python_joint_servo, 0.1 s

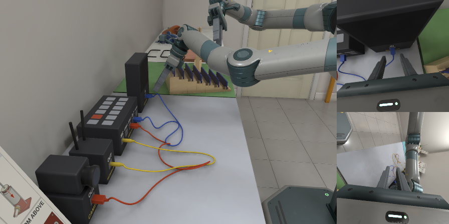R joints 72 56 -57 108 -57 66 -111, 566 -148 286, 0 84 -54, 38 50 78, 24. L joints 74 -3 -70 61 -140 84 58, 816 -84 94, 50 0 -87, 1 -100 0, 50. Torso joints 665. Base. Camera 617 1048 533, 12 -89 -44, -99 -13 0
right.servo_j([1.255, 0.977, -0.996, 1.889, -0.991, 1.143, -1.937])
right.gripper.move(0.024)
left.servo_j([1.299, -0.051, -1.216, 1.062, -2.440, 1.465, 1.020])
left.gripper.move(0.050)
torso.move(0.665)
base.move(0.000, 0.000, 0.000)

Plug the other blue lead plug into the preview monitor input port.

left.servo_j([1.329, -0.010, -1.196, 1.250, -2.408, 1.612, 1.098])
